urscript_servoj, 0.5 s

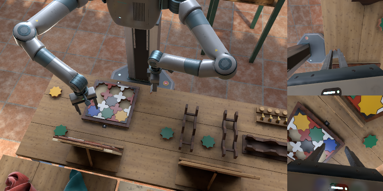R joints 89 31 -110 101 -94 70 -144, 591 -144 76, -1 0 -100, 56 -83 -1, 85. L joints 79 44 -107 141 -114 81 18, 368 185 73, 0 1 -100, 99 13 0, 21. Torso joints 734. Base. Camera 1257 333 1429, -51 -12 -85, -22 97 -1
servoj([1.5610, 0.5368, -1.9218, 1.7549, -1.6420, 1.2220, -2.5051]) # right
rq_move(87) # right
servoj([1.3868, 0.7656, -1.8739, 2.4623, -1.9976, 1.4188, 0.3089]) # left
rq_move(214) # left
set_torso([0.734])
set_base([0.000, 0.000, 0.0000])

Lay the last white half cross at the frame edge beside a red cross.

servoj([1.5529, 0.5750, -1.9054, 1.5944, -1.6006, 1.2277, -2.4337]) # right
servoj([1.3681, 0.3953, -1.7943, 2.2673, -1.9158, 1.4652, 0.4196]) # left
rq_move(233) # left
set_base([0.000, 0.000, 0.0002])
